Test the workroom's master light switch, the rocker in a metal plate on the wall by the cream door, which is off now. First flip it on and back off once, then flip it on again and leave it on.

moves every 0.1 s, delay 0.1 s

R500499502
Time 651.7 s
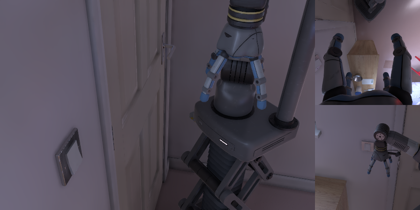C534 R535582384500600501554500416126t500427623i572500623m500572623r428500623e552557441

Rt500506503i497500501m500497501r503500501
Rt500526508i483500506m500483506r517500506
Rt500554507i465500509m500465509r535500509
Rt500574494i454500507m500454507r546500507
Rt500572480i457500502m500457502r543500502
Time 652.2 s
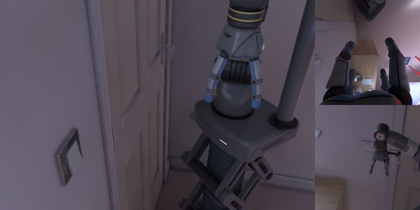C534 R535582384500600501554501416077t500463632i553500630m500553630r447500630e552557441

Rt500547480i472500499m500472499r528500499
Ri491500499m500491499r509500499
Rt500508494i497500499r503500499
Rt500499501i495500493m500492493r505500493
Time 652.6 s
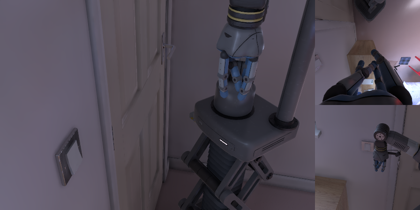C534 R535582384500600501554501416000t500518615i521500631m500524632r479500631e552558441

Rt500489506i491500478m500490477r509500478
Rt500484508i498500465m500492464r502500465
Rt500485507i504500469m500499465r496500469
Ri509500480m500497475r491500480
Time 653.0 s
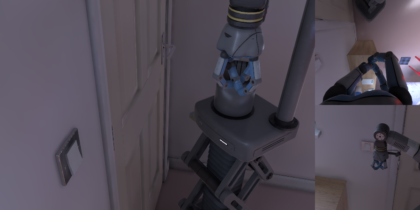C534 R535582384500600501554501416000t500513617i512500606m500522613r488500606e552558441

Rt500494502m500501487
Rt500496502i504500496r496500496
Rm500501497
R497501500499501502500i501500499r499500499
R492504497499503506500
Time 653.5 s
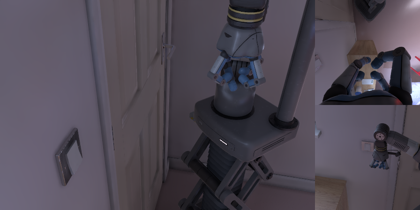C534 R535582384500600501554501416004t500501623i519500591m500519592r481500591e552558441

R486508495498505510500
R481511492497507514500
R478513491497508516500
R476513490497508517500
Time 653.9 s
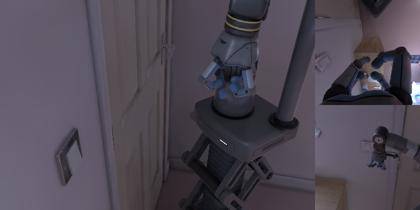C534 R529586381486599499547505412006t500500623i519500591m500520591r481500591e553557443

R476513490497508517500
R476513491497509517500
R476512491497509517500
R476512491497508517500
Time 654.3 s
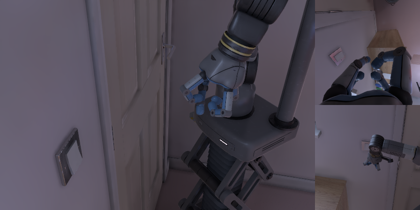C534 R518592376462592498534512407006t500500623i519500591m500520591r481500591e554557442

R476512492497508517500
R476512492497508517500
R476512492497508517500
R476512493497508517500
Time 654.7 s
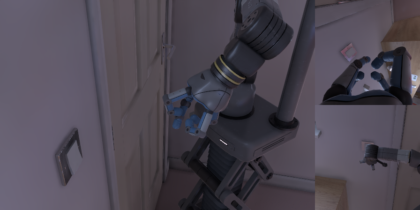C534 R507598371440580500519514403006t500500623i519500591m500520591r481500591e554559439

R475512493497508517500
R475511494497508517500
R475511494497508517500
R475511494497508517500
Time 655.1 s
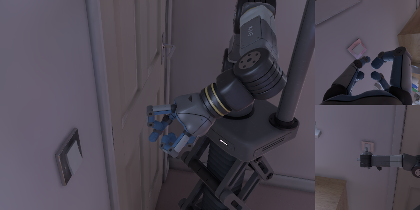C534 R496603368422563506503513401006t500500623i519500591m500520591r481500591e553563432

R475510494497508517500
R475510495497508516500
R477509496497508515500
R480508497497507514500
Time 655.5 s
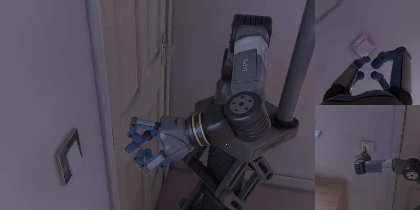C534 R484608364410542514488507401006t500500623i519500591m500520591r481500591e550573423

R484506498498505511500
R488504500499503508500
R493501501499502505500
hold
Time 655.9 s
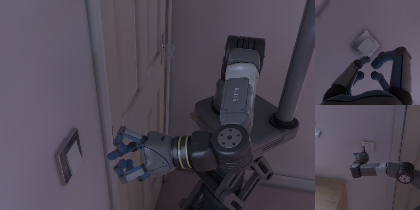C534 R477611363406528520479502402006t500500623i519500591m500520591r481500591e547582417

hold
hold
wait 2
R501498503
hold
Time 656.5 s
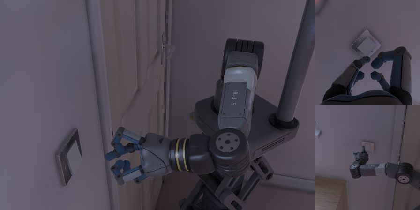C534 R476611363406526521479501402006t500500623i519500591m500520591r481500591e546583417

hold
R499499502
R493504504
R485509506
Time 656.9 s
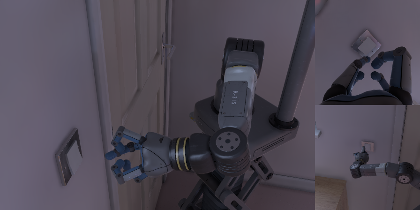C534 R476611363406526521479501402006t500500623i519500591m500520591r481500591e546582417

R478514508
R475516510
R477514509
R482510507
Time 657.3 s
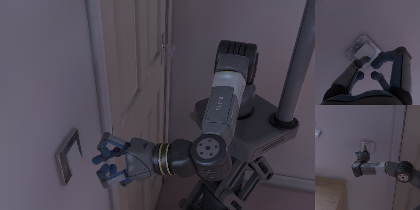C534 R467617366406526521479501402006t500500623i519500591m500520591r481500591e542584417

R487505506
R490502505
R492500504
R494498503
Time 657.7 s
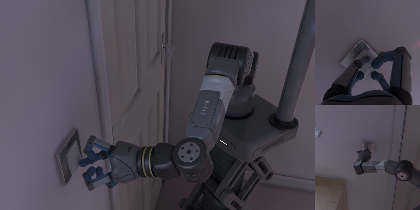C534 R461620368406526521479501402006t500500623i519500591m500520591r481500591e539586417

R496498503
Rt500499500
hold
hold
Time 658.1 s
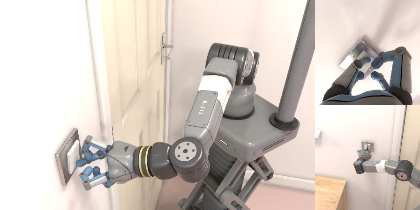C534 R459621368406526521479501402005t500501623i519500591m500520591r481500591e538586418

R503498501t500498501
R509496500
R511490499
R510483499
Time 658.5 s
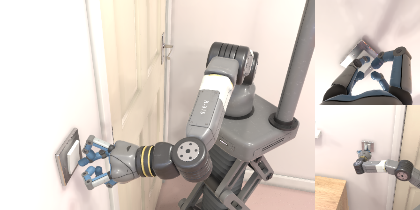C534 R461620367406526521479501402007t500500623i519500591m500520591r481500591e539586418

R505479501t500501500
R499479503
R494485504
R492492504
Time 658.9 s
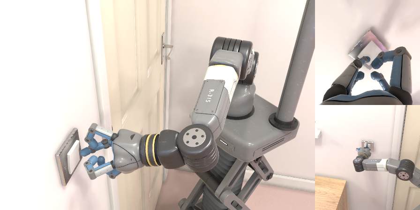C534 R462612367406526521479501402006t500500623i519500591m500520591r481500591e540583419

R492496504
R494498503
R496499503t500499500
hold
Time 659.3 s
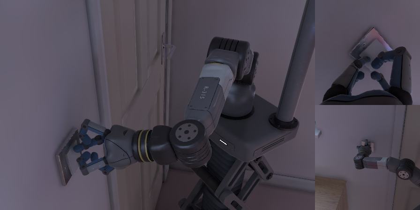C534 R459611368406526521479501402005t500501623i519500591m500520591r481500591e539583419

R499499502
hold
R500499502
R504500501
R508501500
R510507499
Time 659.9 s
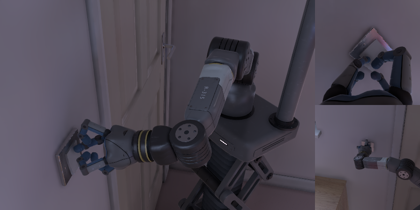C534 R460611368406526521479501402006t500500623i519500591m500520591r481500591e539583419

R509514499
R504518500
R498517502
R494512504
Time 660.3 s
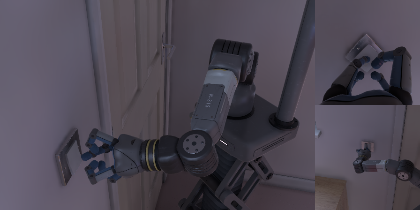C534 R463617367406526521479501402006t500500623i519500591m500520591r481500591e540584418

R492506504
R493501504
R494499503
hold
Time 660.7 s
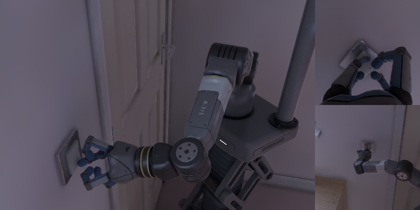C534 R460621368406526521479501402006t500500623i519500591m500520591r481500591e538586417

R497498502
hold
hold
R507498500
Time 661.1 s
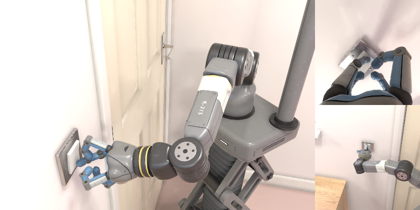C534 R459621368406526521479501402006t500500623i519500591m500520591r481500591e538586417

R519497498
R533495494
R543492492
R548490491
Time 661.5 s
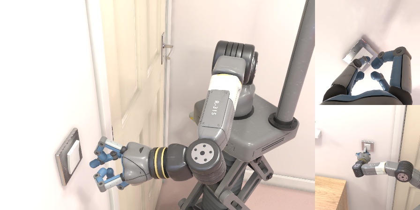C534 R469619366406526521479501402006t500500623i519500591m500520591r481500591e542584417

R549488490
R544488491
R536489493
R526491496
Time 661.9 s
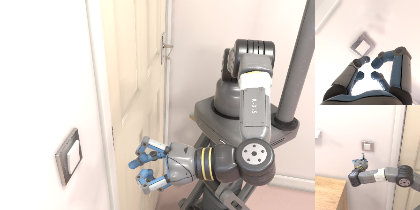C534 R489615361406526521479501402006t500500623i519500591m500520591r481500591e552582416

R516494498
R508496500
hold
hold
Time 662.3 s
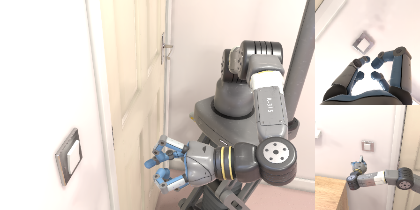C534 R495613360406526521479501402006t500500623i519500591m500520591r481500591e556583415

hold
Rt500497501i501500503m500501503r499500503
Rt500479507i508500518m500508518r492500518
Rt500459508i528500532m500528532r472500532
Rt500438500i542500529m500542529r458500529
Ri545500515m500545515r455500515
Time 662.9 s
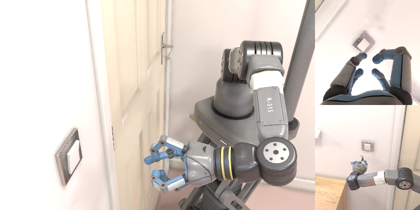C534 R495613360406526521479501402032t500482629i527500608m500527608r473500608e556583415

Rt500465492m500530503
Ri516500499m500516499r484500499
Ri506500499m500506499r494500499
hold
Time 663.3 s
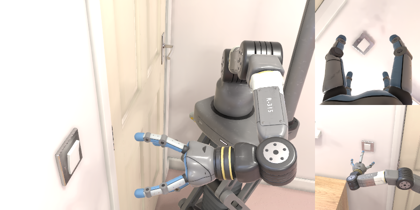C534 R495613360406526521479501402126t500430624i571500623m500571624r429500623e556583415

hold
hold
hold
hold
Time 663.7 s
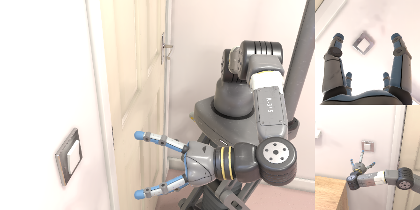C534 R495613360406526521479501402126t500427623i573500623m500573623r427500623e556583415

hold
hold
hold
hold
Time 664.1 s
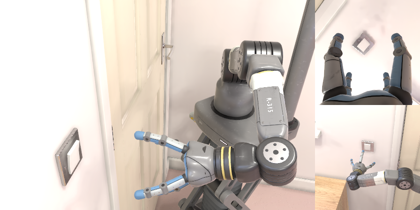C534 R495613360406526521479501402126t500427623i573500623m500573623r427500623e556583415

hold
hold
hold
hold
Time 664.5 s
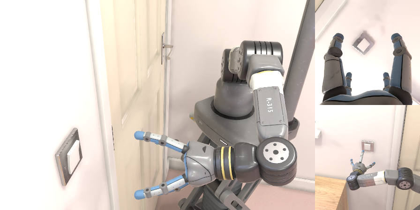C534 R495613360406526521479501402126t500427623i573500623m500573623r427500623e556583415

done
